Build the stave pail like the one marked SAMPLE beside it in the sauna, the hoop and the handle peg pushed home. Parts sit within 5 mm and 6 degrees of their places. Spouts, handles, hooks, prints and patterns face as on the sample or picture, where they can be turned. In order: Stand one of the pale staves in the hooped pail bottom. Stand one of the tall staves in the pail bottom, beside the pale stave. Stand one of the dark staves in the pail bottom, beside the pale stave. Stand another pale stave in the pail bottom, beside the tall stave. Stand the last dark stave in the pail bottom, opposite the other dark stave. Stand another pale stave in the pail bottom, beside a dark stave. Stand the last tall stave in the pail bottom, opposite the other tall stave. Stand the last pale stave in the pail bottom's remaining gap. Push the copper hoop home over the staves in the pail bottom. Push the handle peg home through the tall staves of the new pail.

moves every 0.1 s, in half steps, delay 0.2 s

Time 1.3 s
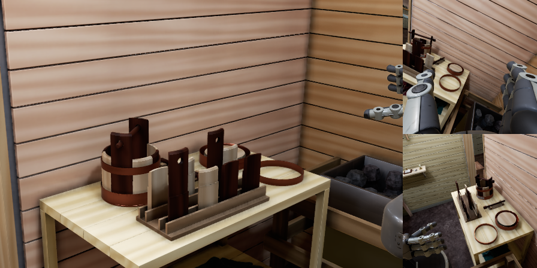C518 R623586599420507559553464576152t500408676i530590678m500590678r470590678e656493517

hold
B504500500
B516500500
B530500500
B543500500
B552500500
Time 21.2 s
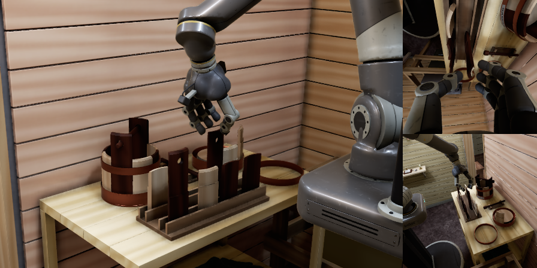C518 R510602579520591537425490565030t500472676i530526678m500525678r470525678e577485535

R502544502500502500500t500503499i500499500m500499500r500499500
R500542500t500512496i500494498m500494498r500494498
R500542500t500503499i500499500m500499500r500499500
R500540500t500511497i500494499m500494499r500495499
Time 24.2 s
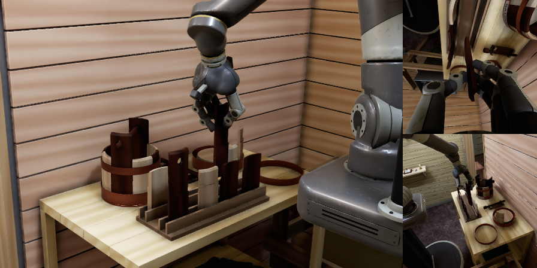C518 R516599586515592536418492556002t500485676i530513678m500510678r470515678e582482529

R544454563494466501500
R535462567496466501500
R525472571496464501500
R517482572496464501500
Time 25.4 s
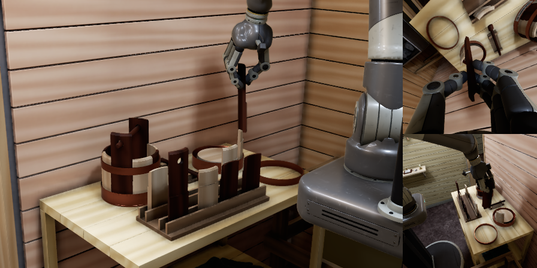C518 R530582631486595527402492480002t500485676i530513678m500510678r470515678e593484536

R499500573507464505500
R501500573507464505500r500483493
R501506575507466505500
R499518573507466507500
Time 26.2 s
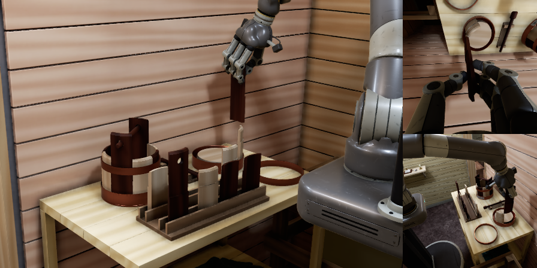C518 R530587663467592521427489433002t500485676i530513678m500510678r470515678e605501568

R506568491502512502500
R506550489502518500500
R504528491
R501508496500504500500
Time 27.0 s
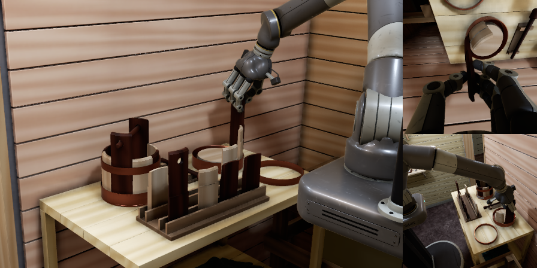C518 R531609665467591525423489437002t500485676i530513678m500510678r470515678e605506573

hold
R500500498
R495502497
R491504494
R491504494
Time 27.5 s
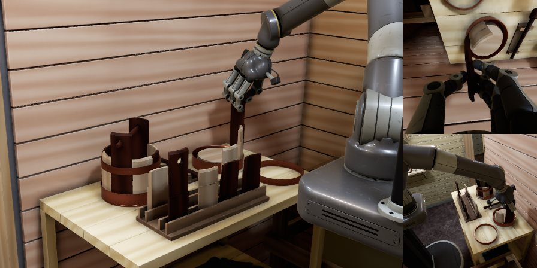C518 R531609664467591525423489437002t500485676i530513678m500510678r470515678e605506573

R491502494502498500500
R495504495
R500508500500500500500
R505510503
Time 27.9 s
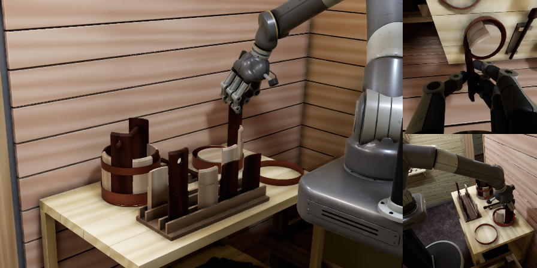C518 R529610663467591525423490437002t500485676i530513678m500510678r470515678e604506573

R507508503500502500500
R504508501
R500508500500502500500
R500510498
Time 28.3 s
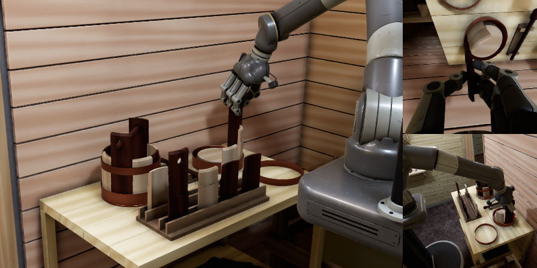C518 R530612664467591525423490437002t500485676i530513678m500510678r470515678e604506574

R500512498
R500510498500502500500
R500510498500504500500
R502510498
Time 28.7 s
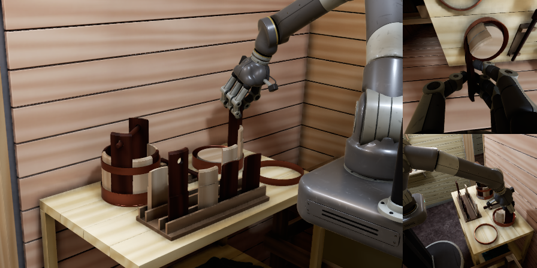C518 R530614663468591525422490438002t500485676i530513678m500510678r470515678e604507574

R502510498500502500500
R502510498500504500500
R500510498
R500510498
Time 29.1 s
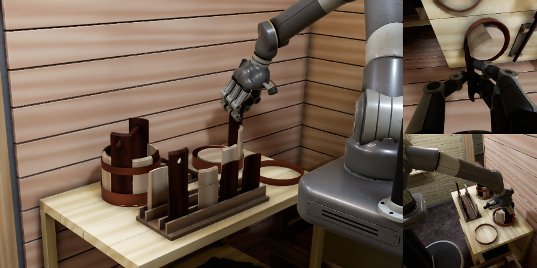C518 R530616663468591526421490440002t500485676i530513678m500510678r470515678e604507575

hold
R502502500
hold
R500500500
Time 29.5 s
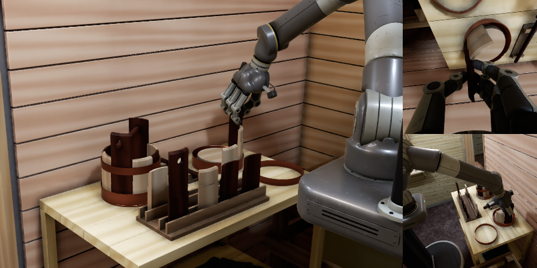C518 R530618663468591527420490440002t500485676i530513678m500510678r470515678e603507575

hold
Rt500514494i500491497m500493497r500491497
Rt500499500i500499500m500499500r500499500
Rt500499500i500501500m500501500r500501500
Rt500498500i500503500m500503500r500503500
Rt500497500i500504500m500504500r500504500
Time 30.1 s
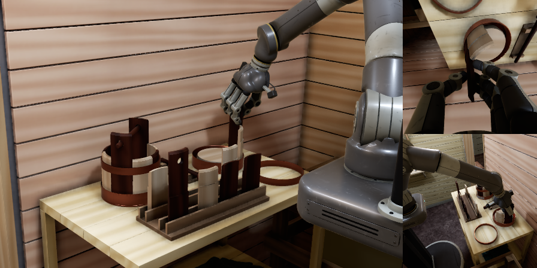C518 R530618663468591527420490440005t500483676i530514679m500511678r470516678e603507575

Rt500495500i500506500m500509500r500505500
hold
Rm500505500r500501500
Rt500499500m500502500
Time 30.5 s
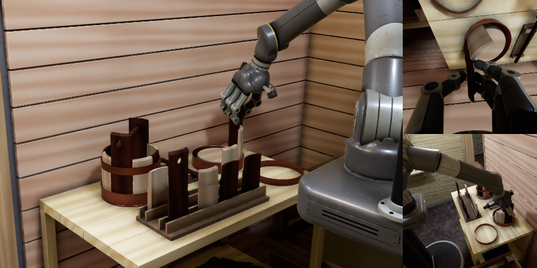C518 R530619663469591527420490440015t500479676i530519679m500517678r470520679e603507575

hold
hold
hold
hold
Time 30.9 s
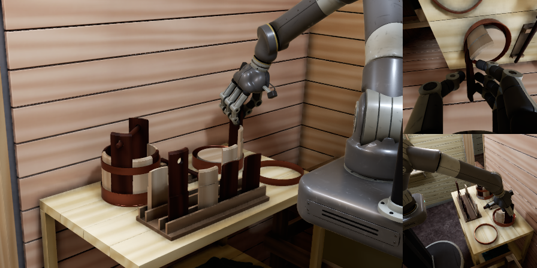C518 R530619663468591527420490440020t500477676i530521679m500520678r470521678e603507575

hold
hold
hold
hold
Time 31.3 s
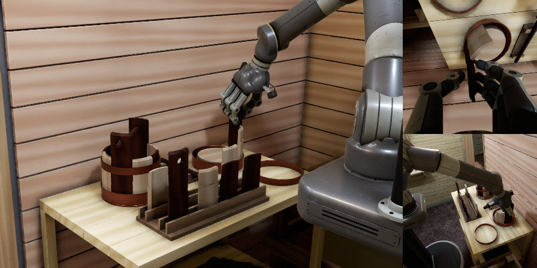C518 R530619663468591527420490440020t500477676i530521679m500520678r470521678e603507575

hold
R500472500t500498499i500502499m500503500r500502499
R500444498
R500430490498504500500t500498500r500502500
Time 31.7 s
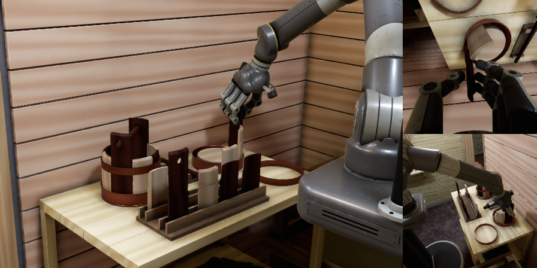C518 R530618663469591526420490440020t500477676i530521679m500520678r470521678e603507575

R496430478496510501500i500501500
R492442455494520499500e489458449
R491458428490528500500e479452439
R489474419488534500500e469454432
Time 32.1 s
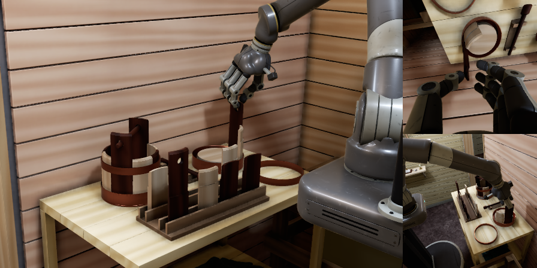C518 R530603659470591527417489446025t500475676i530523678m500523678r470523678e603501568

R489488417487536498500e466460435
R489498417489536498500
R489498417490536500500
R489498417490536500500
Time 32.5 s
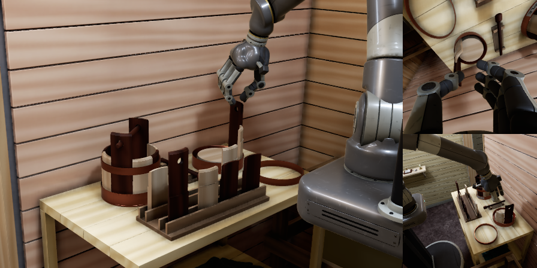C518 R527598641477594526406485470025t500475676i530523678m500523678r470523678e597491553

R489500417492536499500
R489500417492536499500
R489500417491536497500
R489502417493536497500
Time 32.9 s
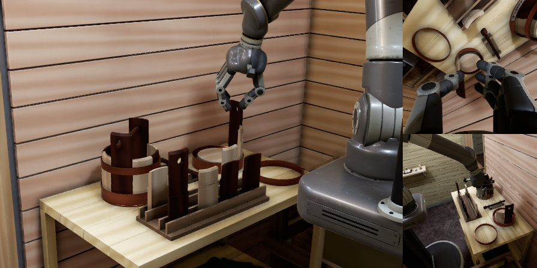C518 R525598622484595526401484499025t500475676i530523678m500523678r470523678e590484539

R489506417494538499500
R489512417494538499500
R491520416496536499500
R489530417496536499500
